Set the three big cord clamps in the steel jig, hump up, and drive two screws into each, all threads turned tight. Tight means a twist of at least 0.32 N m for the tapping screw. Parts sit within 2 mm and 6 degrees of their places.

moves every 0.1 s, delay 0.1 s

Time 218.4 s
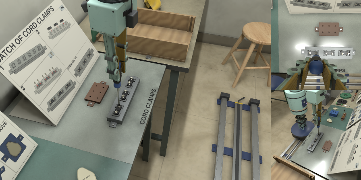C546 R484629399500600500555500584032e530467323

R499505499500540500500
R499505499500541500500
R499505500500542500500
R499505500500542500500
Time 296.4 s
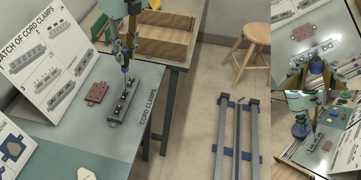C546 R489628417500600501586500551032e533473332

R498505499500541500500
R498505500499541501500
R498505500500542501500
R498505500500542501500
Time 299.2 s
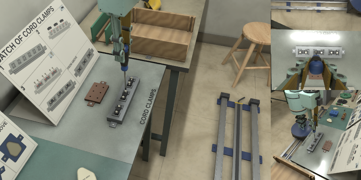C546 R487626418500600500474500403032e532474332

R500499498500460500500
R500500498500460500500
R501500498500460500500
R501500498500460499500
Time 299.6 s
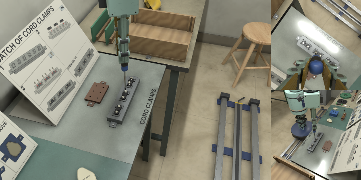C546 R487626417500600500535501407032e532473332

R501499498500460499500
R501500499499460500500
R502500499499461500500
R502500499500461500500
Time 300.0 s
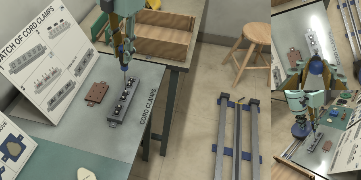C546 R488626417500600500583500444032e532473332

R502499499500461500500
R502500499500461500500
R502501500500461500500
R502500500500461500500
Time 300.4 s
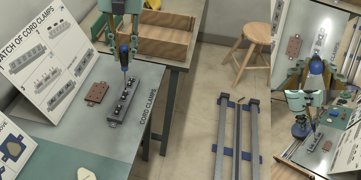C546 R488626416500600500600500494032e533472331

R502499500500461499500
R502500501500461499500
R501500501500461500500
R501500501500461500500
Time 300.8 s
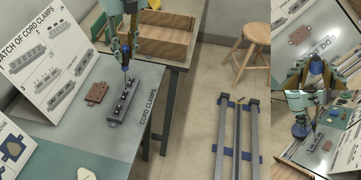C546 R489626417500600500582500558032e533472332

R501499501500462500500
R501500502500462500500
R501500502500461500500
R501500502500461500500
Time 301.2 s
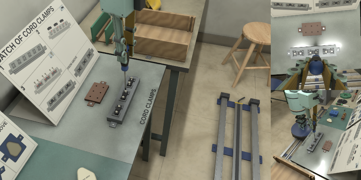C546 R490626417500600500535500594032e533473332

R501500502501461500500
R500500502501461500500
R500500502500461500500
R499501502500461500500
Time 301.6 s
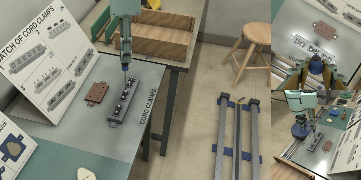C546 R490626418500600501475499597032e533473332

R499502502500461500500
R499501501500461500500
R499501501500461500500
R499503501500470500500
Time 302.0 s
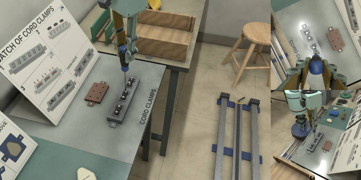C546 R489627419500600500425500566032e533474333

R499506501500488500500
R500506500500508500500
R501505499500526500500
R501505498501537500500
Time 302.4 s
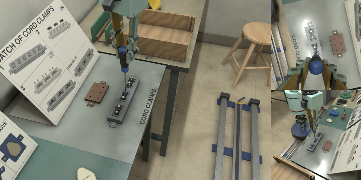C546 R489628419500600500429500570032e533474334

R501505498500541500500
R501505499500542500500
R501505499500541501500
R500505498500541501500
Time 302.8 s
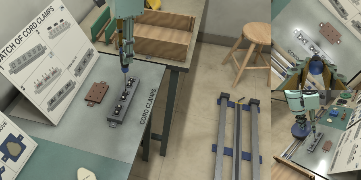C546 R490628418500600500482500598032e533474333

R500505498501542500500
R500505498500542500500
R500505498500541500500
R499505498500541500500
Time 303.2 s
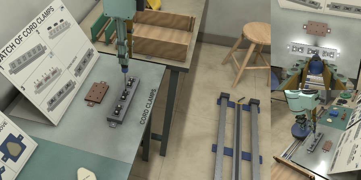C546 R490628417500600500541500591032e533473333

R499505498500542500500
R499505498500542500500
R499505499500541501500
R498505499500541500500
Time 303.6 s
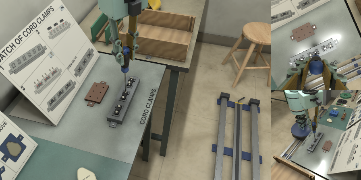C546 R489628417500600501582500557032e533473332

R498505500500542500500
R498505500500542501500
R499505500500541501500
R498505500500541501500
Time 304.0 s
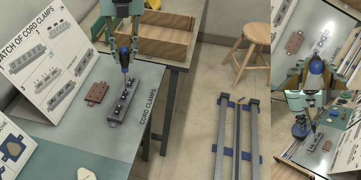C546 R488628417500600500600500492032e532474332

R498505500500542500500
R498505500501541501500
R499505500501541501500
R499505501500541501500
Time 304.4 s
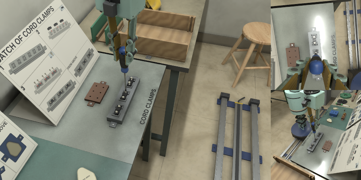C546 R488628417501600501577500437032e531474332

R499505502500542501500
R499505502500542501500
R499505501501541501500
R499505502501541501500
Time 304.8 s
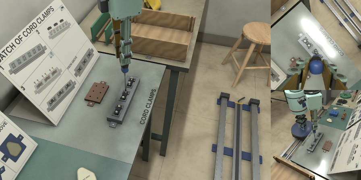C546 R487628417501600500527500404032e531475333

R500505502501542501500
R501505502500542501500
R501505502500541501500
R500505502501541501500
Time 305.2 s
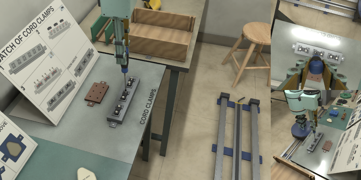C546 R487628418500600500467500406032e532475334

R500505502501542500500
R500505501500533500500
R500505501500516500500
hold
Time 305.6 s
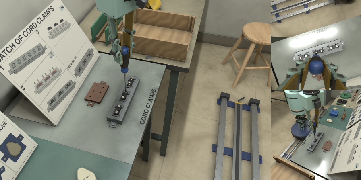C546 R487628419500600500430500428032e532475334

hold
R500499499501496500500
R500494499501488501500
R500493499500476500500
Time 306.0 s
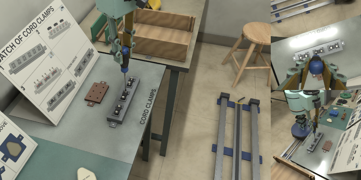C546 R487627419500600501437500423032e532474333

R499496499499465500500
R498500498499460500500
R500500498500459500500
R500499498501460500500
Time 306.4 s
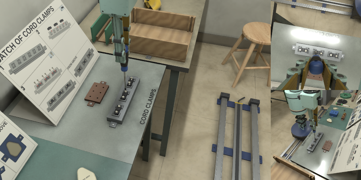C546 R487627418500600500482500402032e532474333

R500499498500460500500
R501499498500460500500
R501501499500460500500
R501500498500460499500
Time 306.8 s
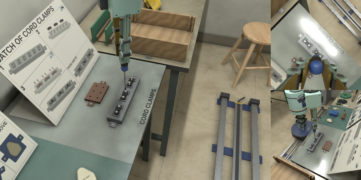C546 R487626417500600500549501413032e532473332

R501500498500460499500
R502500498500461499500
R502500499500461500500
R502500500499461500500
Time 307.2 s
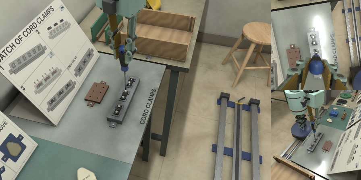C546 R488627416500600501590500457032e532473331

R502499500499461500500
R502500500500461500500
R502500500500461500500
R502500500500461500500
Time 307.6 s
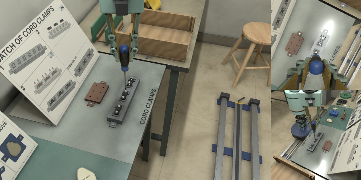C546 R489626416500600500599500516032e533473332

R501500501500461500500
R501500501500462500500
R501500501500462500500
R502500501500461500500
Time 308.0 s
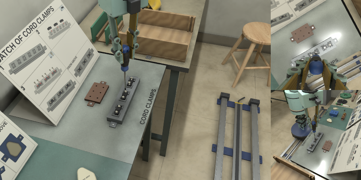C546 R489627417500600500573500569032e533473332

R501499501501461500500
R501500502501461500500
R501500502500461499500
R500500502500461500500
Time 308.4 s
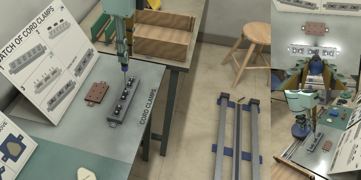C546 R490627418500600500520500598032e533473332

R499500502500461500500
R500500502500461500500
R499501502500461500500
R499501502500461500500
